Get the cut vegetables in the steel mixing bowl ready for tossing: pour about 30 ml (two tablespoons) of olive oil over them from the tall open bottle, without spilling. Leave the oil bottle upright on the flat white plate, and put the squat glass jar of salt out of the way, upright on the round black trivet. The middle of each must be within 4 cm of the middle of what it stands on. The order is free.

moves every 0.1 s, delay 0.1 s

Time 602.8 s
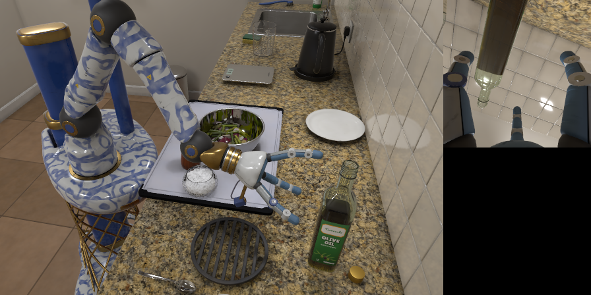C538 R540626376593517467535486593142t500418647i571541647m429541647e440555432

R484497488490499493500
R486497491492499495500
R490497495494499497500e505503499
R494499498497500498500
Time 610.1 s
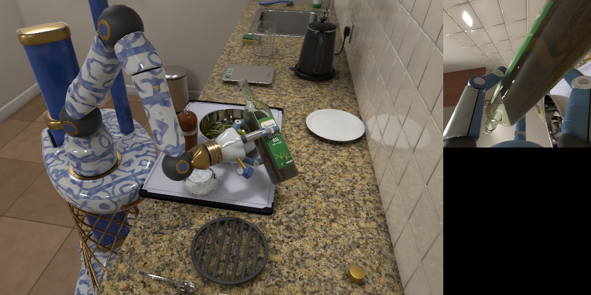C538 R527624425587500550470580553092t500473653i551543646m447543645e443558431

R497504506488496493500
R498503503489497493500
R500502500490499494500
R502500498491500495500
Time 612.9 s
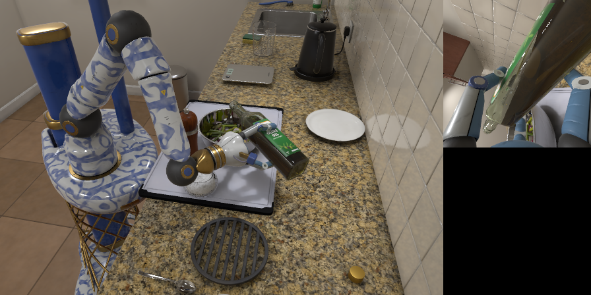C538 R528626425584500554492599513092t500473652i551544645m446543645e447560430

R499493499497500498500
R500494501497500498500
R500495500497500498500
R499496500
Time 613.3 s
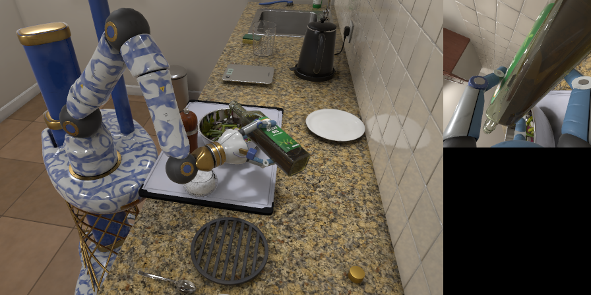C538 R528624425584500554495600508092t500473652i551544645m446543645e446560432

R499496500
hold
hold
hold
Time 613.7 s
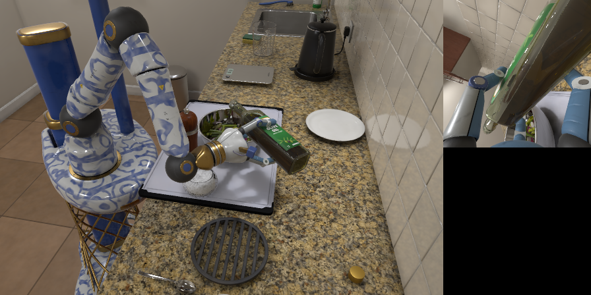C538 R528623425584500554495600507092t500473652i551544645m446543645e446559432

hold
hold
hold
hold
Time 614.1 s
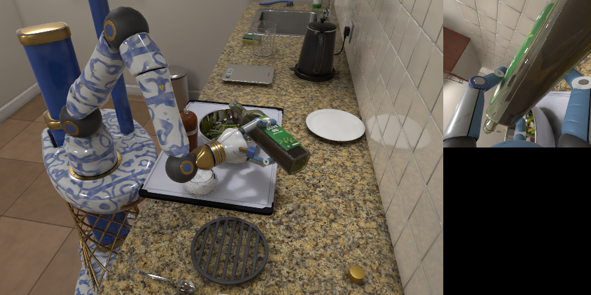C538 R528623425584500554495600507092t500473652i551544645m446543645e446559432

hold
hold
hold
hold
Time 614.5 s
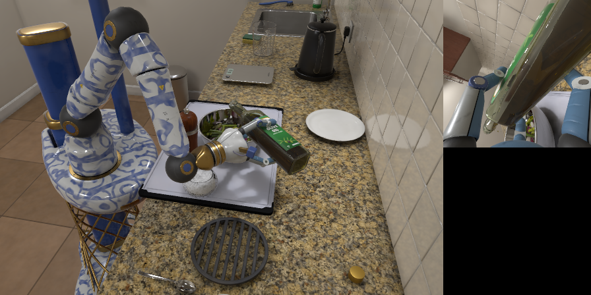C538 R528623425584500554495600507092t500473652i551544645m446543645e446559432

hold
hold
hold
R499499500500500500500
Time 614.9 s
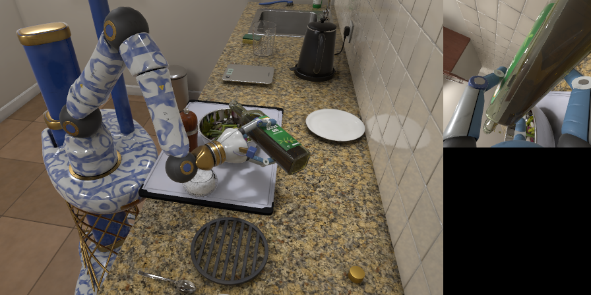C538 R528623425584500554495600507092t500473652i551544645m446543645e446559432

R499500501504500503500
R499501502509500506500
R498501503513500508500
R499501504514500509500
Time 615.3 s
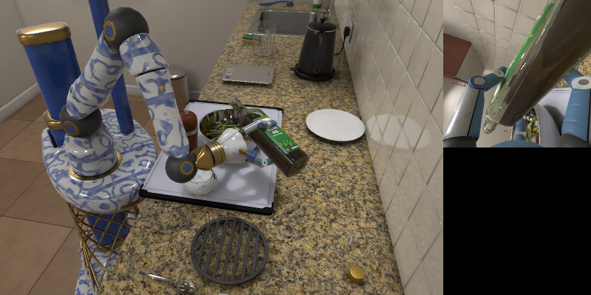C538 R528624425584500554489598517092t500473652i551544645m446543645e446559432

R505498508514500509500
R511495512514500509500
R515492516514500509500
R518490518514500509500
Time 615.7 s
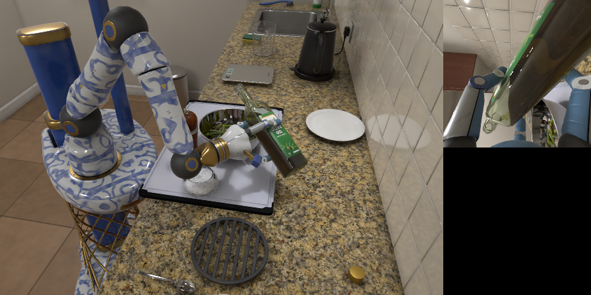C538 R531623429584500554475589539092t500473652i551544645m446543645e445559432

R521487520514500509500
R522486521514500509500
R523486522514500509500
R525486523514500509500
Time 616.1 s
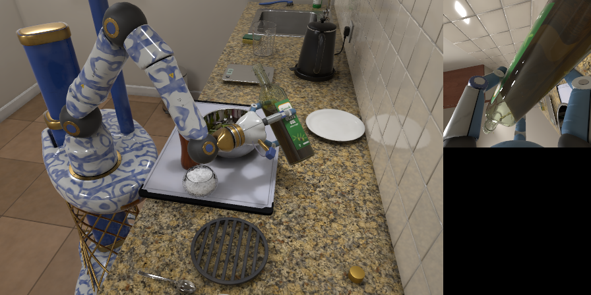C538 R541618439584500555463573557092t500473652i551544645m446543645e444558435

R526485523514501509500
R526486524514501509500
R527487525514500509500e506503511
R529488527514500509500
